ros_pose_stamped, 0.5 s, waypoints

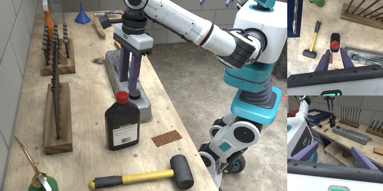R 295 -84 1224, 7 88 -48, 97 -17 -17, 128. L 313 659 1169, 5 8 -100, 92 -40 2, 39. Camera -52 1212 1623, 39 -69 -61, -86 -51 4
right_pose: {position: {x: 0.2950, y: -0.0845, z: 1.2243}, orientation: {x: -0.685, y: -0.518, z: -0.342, w: 0.380}}
right_gripper: {position: 0.1280}
left_pose: {position: {x: 0.3127, y: 0.6594, z: 1.1693}, orientation: {x: -0.836, y: -0.547, z: -0.045, w: 0.019}}
left_gripper: {position: 0.0391}

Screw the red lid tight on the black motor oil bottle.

right_pose: {position: {x: 0.2954, y: -0.0847, z: 1.2236}, orientation: {x: -0.685, y: -0.518, z: -0.342, w: 0.380}}
left_pose: {position: {x: 0.2884, y: 0.6197, z: 1.1897}, orientation: {x: -0.734, y: -0.641, z: -0.215, w: 0.062}}
left_gripper: {position: 0.0804}
